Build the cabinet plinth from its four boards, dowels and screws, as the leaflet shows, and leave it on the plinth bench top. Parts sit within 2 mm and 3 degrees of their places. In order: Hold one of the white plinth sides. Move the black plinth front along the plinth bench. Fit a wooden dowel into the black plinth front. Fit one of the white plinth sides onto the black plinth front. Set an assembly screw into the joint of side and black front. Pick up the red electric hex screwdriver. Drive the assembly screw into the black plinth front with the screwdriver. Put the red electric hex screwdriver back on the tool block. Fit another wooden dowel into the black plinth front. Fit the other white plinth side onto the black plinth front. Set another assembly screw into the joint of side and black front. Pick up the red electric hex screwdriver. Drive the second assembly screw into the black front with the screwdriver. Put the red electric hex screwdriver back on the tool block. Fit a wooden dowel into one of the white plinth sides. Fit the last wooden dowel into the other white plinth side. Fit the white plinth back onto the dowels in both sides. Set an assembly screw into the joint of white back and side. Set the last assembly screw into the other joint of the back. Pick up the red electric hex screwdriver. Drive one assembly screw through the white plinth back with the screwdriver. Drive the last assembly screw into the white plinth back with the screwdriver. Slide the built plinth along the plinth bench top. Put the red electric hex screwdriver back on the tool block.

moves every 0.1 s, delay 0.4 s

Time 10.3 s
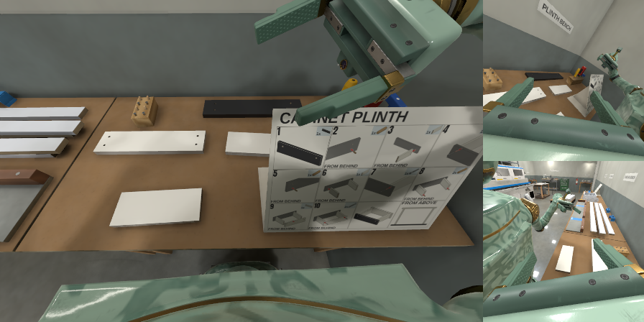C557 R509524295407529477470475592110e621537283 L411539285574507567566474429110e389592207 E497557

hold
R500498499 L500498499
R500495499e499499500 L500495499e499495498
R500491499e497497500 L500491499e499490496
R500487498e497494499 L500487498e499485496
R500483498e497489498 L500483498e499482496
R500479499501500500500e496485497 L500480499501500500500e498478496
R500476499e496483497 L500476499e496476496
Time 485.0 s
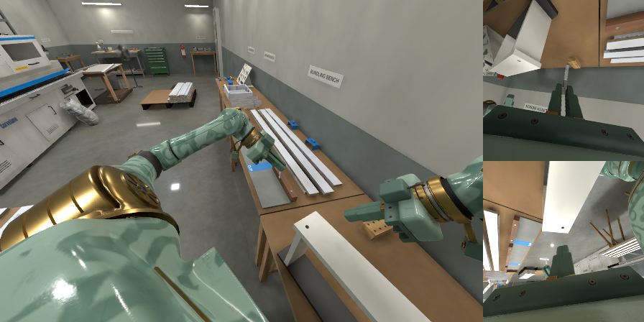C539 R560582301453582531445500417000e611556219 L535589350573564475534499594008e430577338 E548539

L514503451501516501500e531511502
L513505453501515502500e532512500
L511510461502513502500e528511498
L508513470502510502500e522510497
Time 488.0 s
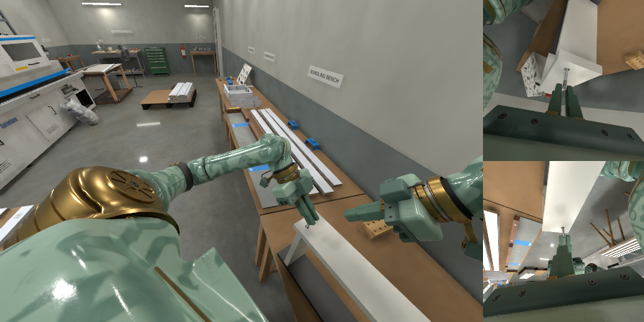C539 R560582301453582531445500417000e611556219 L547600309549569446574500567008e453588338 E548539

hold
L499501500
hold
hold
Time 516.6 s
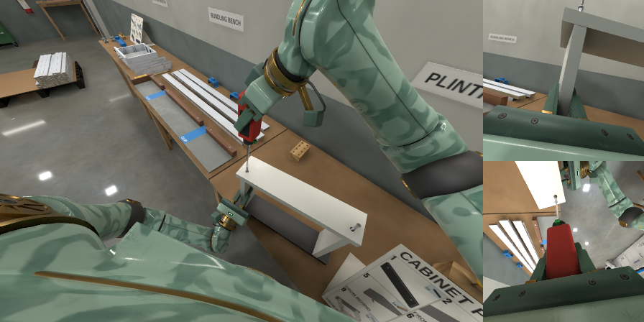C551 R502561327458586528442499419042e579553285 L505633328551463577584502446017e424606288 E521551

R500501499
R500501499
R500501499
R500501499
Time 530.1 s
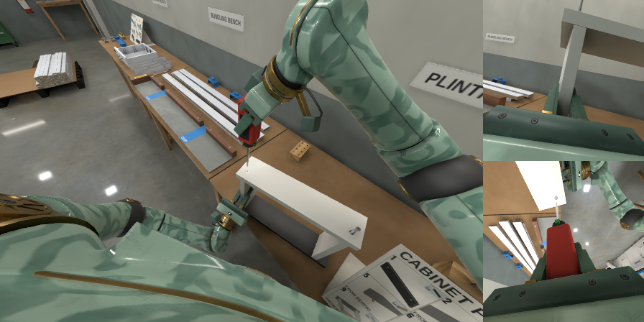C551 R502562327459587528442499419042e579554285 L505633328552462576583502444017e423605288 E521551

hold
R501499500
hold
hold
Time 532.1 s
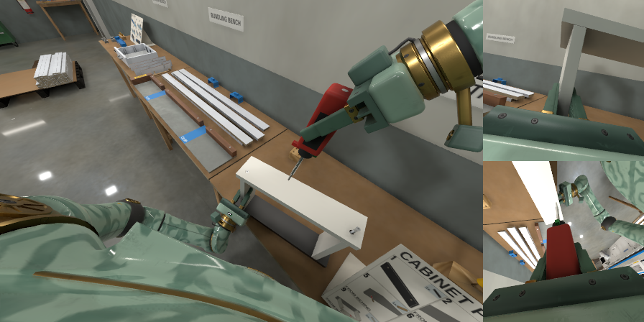C551 R532547304448581528442491419042e608551270 L505633328552462576583502444017e423605288 E521551

R542507469500500494500e525500449
R537510473499499494500e518502454
R530512479499499494500e512503462
R517508488e506502477
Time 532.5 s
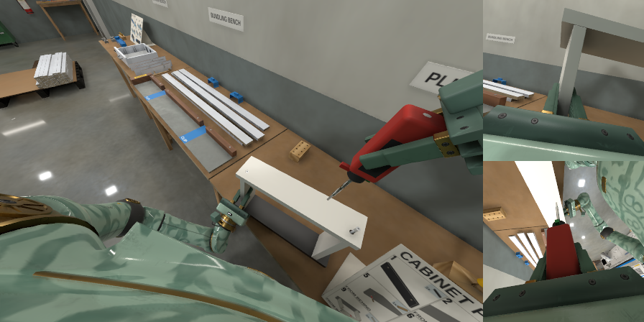C551 R551548290451582530441495419042e623551251 L505633328552462576583502444017e423605288 E521551

Re503500491
hold
R500499500
hold
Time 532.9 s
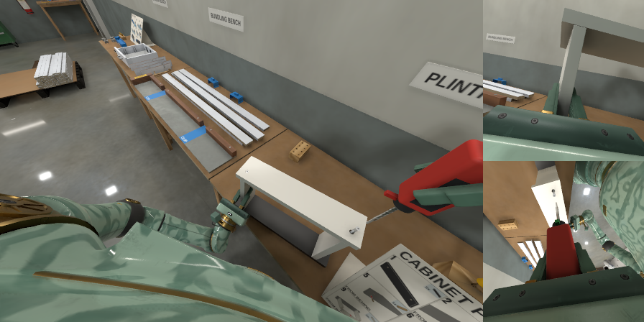C551 R566553280458586530442499419042e632552230 L505633328552462576583502444017e423605288 E521551

hold
E488501
E463502
E430504
E397505
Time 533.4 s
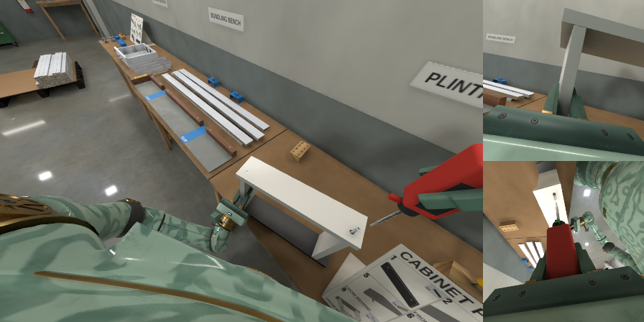C551 R566552279458586529442499419042e632552229 L505633328552462576583502444017e423605288 E521551

E373506
E360507
E361507
E375507
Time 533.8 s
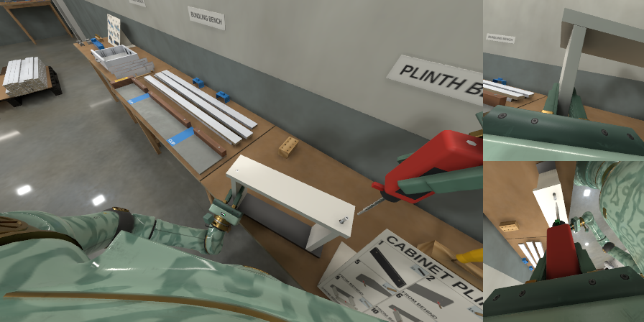C552 R556552291453586521458499409042e630552253 L488632327537462585592502460017e414605274 E510552

E401505
E436503
hold
hold
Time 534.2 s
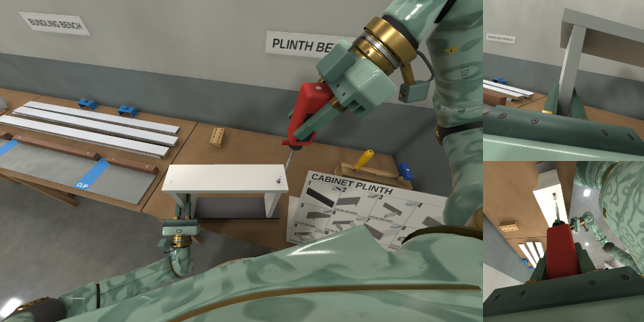C553 R514552312449586492515499401042e596551323 L436632304484462591598502518017e405605219 E476553

hold
hold
hold
hold
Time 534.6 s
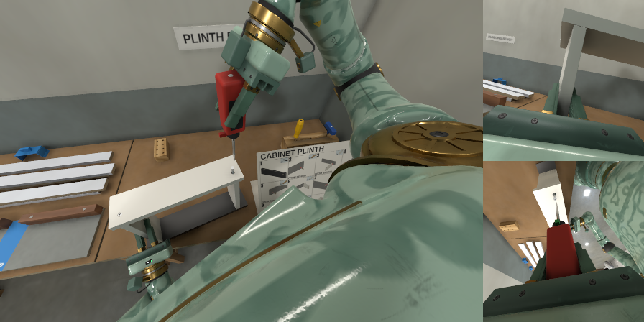C554 R491552313454586478542499409042e568551346 L419632284460462583590502544017e413604194 E461554

R499506500
R497512500
R497513500501500499500
R497512500
R498507500
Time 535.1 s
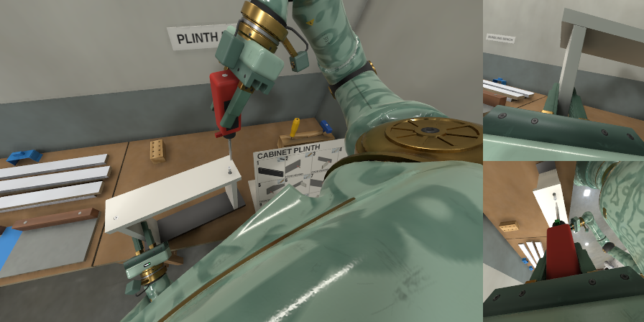C554 R490552313454586478543499410042e566551347 L418632283459462583589502546017e413604193 E460554

hold
hold
hold
R500499499
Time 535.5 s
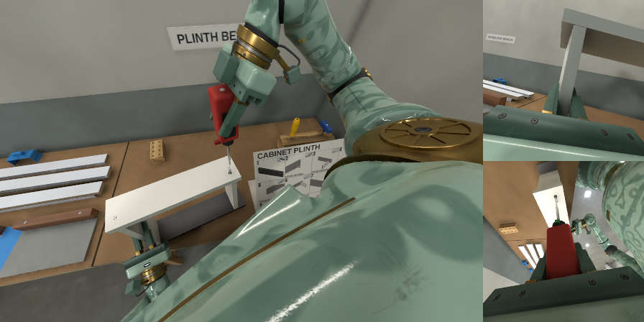C554 R489558313455587478543500410042e566555346 L419632283459462583589502546017e413604193 E460554

R499499499
R499499499
hold
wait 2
R500499499
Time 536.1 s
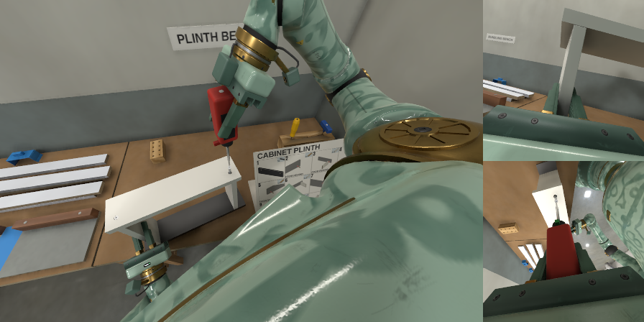C554 R488558313455587478543500410042e566555346 L419632283459462583589502546017e413604193 E460554

hold
hold
hold
hold
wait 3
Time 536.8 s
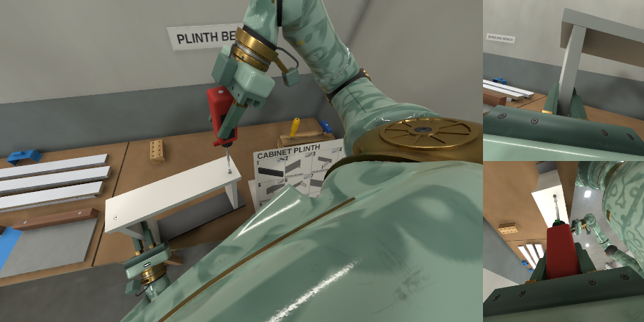C554 R488558312455587478543500410042e566555346 L418632283459462583589502546017e413604193 E460554

hold
hold
R501499501
hold
R500499501
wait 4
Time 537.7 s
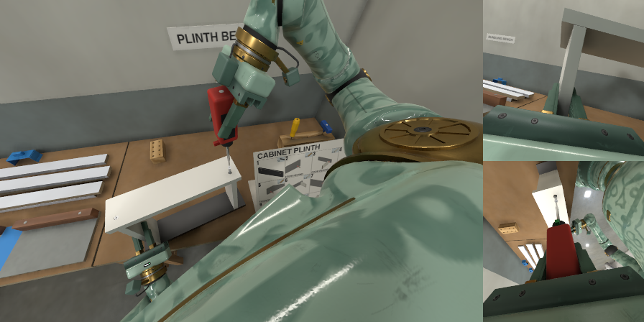C554 R488558313455586478543500410042e566555346 L418632283459462583589502546017e413604193 E460554

R500499499
hold
hold
hold
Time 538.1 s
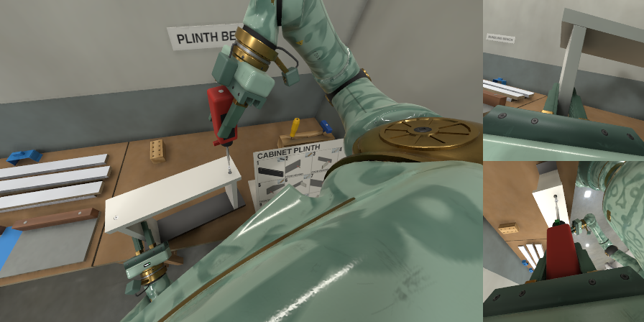C554 R488558313455587478543500410042e566555346 L419632283459462583589502546017e413604193 E460554

R501499499
hold
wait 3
R500500500
R500501500
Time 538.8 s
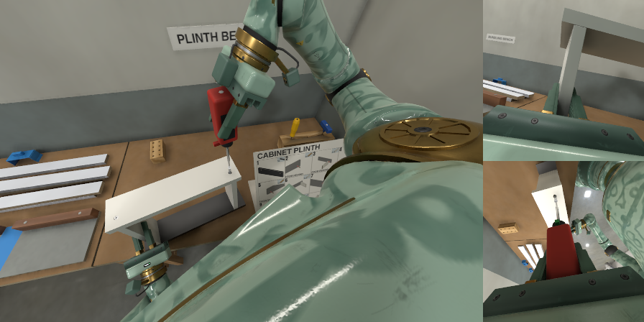C554 R488558312455586478543500410042e566555346 L419632283459462583589502546017e413604193 E460554

R500502500
R501502500
R501502499
R500502499
R500501500
